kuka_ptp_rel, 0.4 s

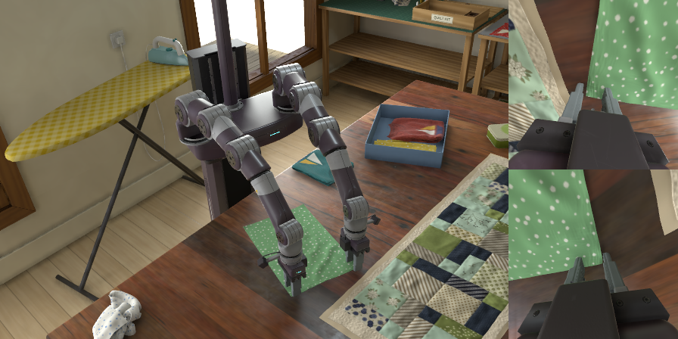R joints -7 85 7 42 -1 45 -80, 595 -128 23, 1 0 -100, 100 -5 1, 35. L joints -10 91 6 31 0 52 -84, 604 96 19, 1 -1 -100, -100 5 -1, 35. Torso joints 815. Base. Camera 1559 -634 1214, -76 33 -56, 45 89 -9

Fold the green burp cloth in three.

R: PTP_REL {A1 -0.84, A2 -5.37, A3 2.51, A4 5.11, A5 -0.01, A6 -2.20, A7 0.86}
R: GRIP(42.7)
L: PTP_REL {A1 -0.87, A2 -7.01, A3 4.17, A4 6.07, A5 0.03, A6 -3.15, A7 0.83}
L: GRIP(42.5)
SET_torso({t1 1.3})
